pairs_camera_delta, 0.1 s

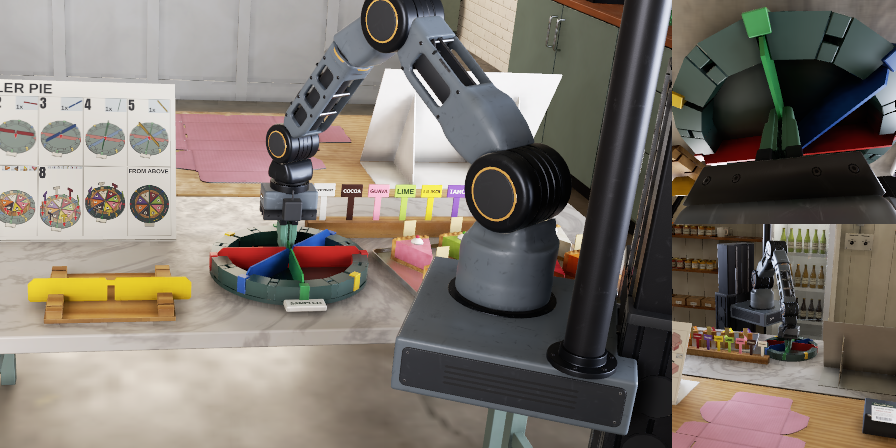R -91 31 1798, -8 93 36, 97 0 23, 2. Base. Camera 721, 8 -93 -36

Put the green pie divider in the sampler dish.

position x=+0 y=+1 z=+0 grip=+14
